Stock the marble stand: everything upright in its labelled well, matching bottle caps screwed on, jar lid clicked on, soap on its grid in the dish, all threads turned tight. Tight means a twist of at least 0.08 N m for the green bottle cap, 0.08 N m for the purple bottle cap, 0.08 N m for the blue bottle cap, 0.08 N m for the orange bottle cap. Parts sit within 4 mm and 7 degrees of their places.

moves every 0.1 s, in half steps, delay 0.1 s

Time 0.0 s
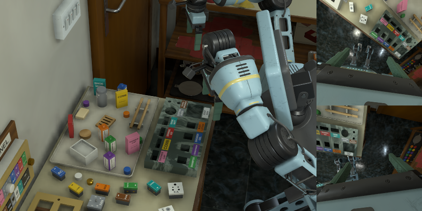C540 R542748640500600500483500599110e615711657 L549734533500600500484500599110e580716472

hold
R500496500e499502506 L500494500
R502484500e493502517 L502482500e504484502
R502468502e492492523 L504468502e508468503
R502456502e492480519 L504458502500500502500e511458505
R502448500500500502500e491472513 L502448500e511456511
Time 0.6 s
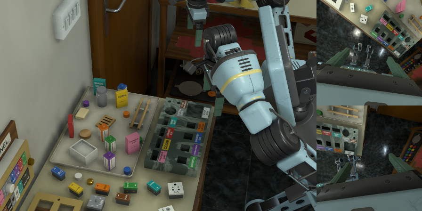C540 R542742640500600500483500599110e614711660 L549729533500600500484500599110e581713473

R500450500e493470507 L500450500e511458511
R500462500e495470507 L498462500e509462507
R500466500e496468504 L498466498e506462503
R498462500e496466502 L498462498e509460505
R498462500e494468503 L500462500e509462505
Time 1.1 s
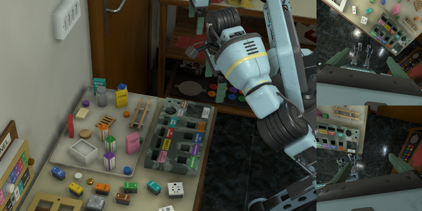C540 R543730640499600500483500599110e612703662 L549717533499600500484499599110e584701475

R500462500e494468503 L500462500e507464505
R500464500e496468502 L500464500e507462505
R500466498e494470503 L498466500e507464505
R498470498500500498500e492472505 L498470500e504466504
R498480500e493478507 L498482498500500498500e500472498
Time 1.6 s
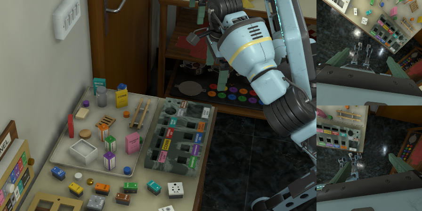C540 R543720640499600500483500599110e611694663 L549706533499600500484499599110e586691476

R498494500e497492506 Le498486496
R498502500 L498500500
hold
hold
hold
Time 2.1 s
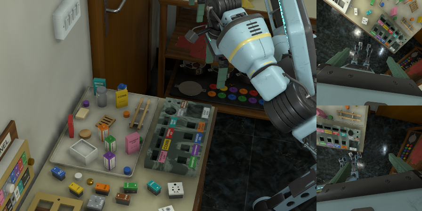C540 R542719640500600500483500599110e610691664 L549705533500600500484500599110e586687476

L505500488500498500500
L511500471500496500500
L519500444500494500500
L525498425500490500500
L530498413500488500500e524498409
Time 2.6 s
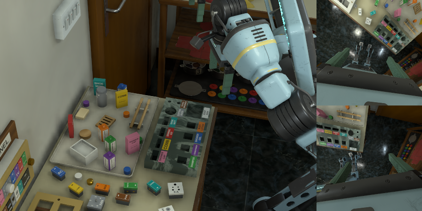C540 R542719640500600500483500599110e610691664 L552705524500600500480500598110e587687468

L532500407500488500500e532500407
L534500405500488500500e536502410
L534498407500488498500e543502418
L532498411500488498500e547500425
L527498421500488500500e547502438
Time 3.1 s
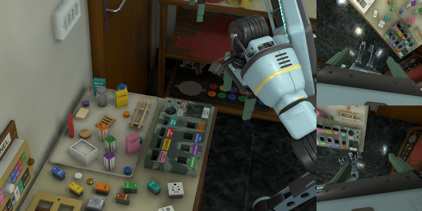C540 R542718640500600500483500599110e610691664 L561705498500600501469499595110e596688443

L521498442500492500500e538502454
L513502463500496500500e524502472
L505502484
hold
hold
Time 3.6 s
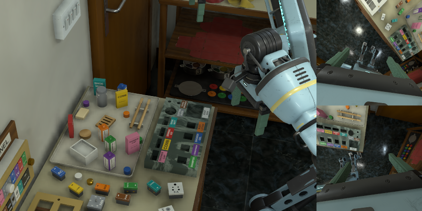C540 R542718640500600500483500599110e610691664 L565705487499600501464499593110e604688432

hold
hold
L500500500500498500500 B502498504
B507493516
B514485532
B522478547
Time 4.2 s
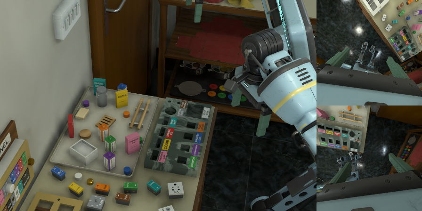C540 R537718637500600500480500598110e606691664 L565705485499600501460499592110e605688432

B527473558
B530471564
B530471564
B527473560
L502500498 B523478551
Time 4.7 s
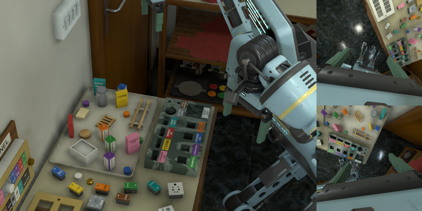C540 R500719620500600500458500591110e564691661 L561705477499600501440499580110e613688434

B517484538
B509491521
hold
hold
hold
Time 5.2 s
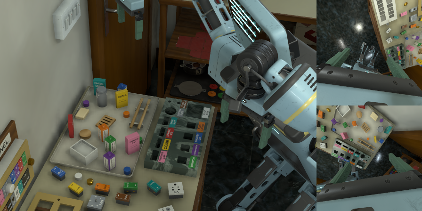C540 R486719609500600500450500586110e541691655 L561705473499600501433499574110e617688436

hold
hold
hold
hold
hold
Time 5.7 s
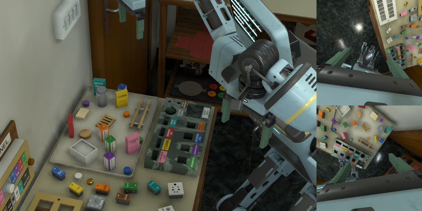C540 R486718609500600500450500586110e542691655 L561705473499600500433499574110e617688436

hold
R498502502500502502500
R496506502500504502500
R494508505500506502500
R491510507500508504500e507500505
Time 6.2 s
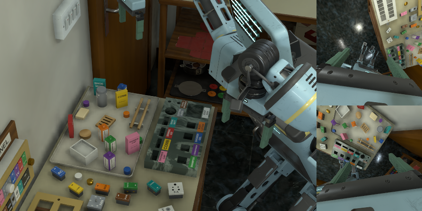C540 R486719610499600500451500587110e542691656 L561705473499600500433499574110e617688436

R489514509499510506500e511500507
R489516509499512508500e511502509
R487518511499514508500e511504509
R485522513499516510500e511504511
R483524516499516510500e513506513
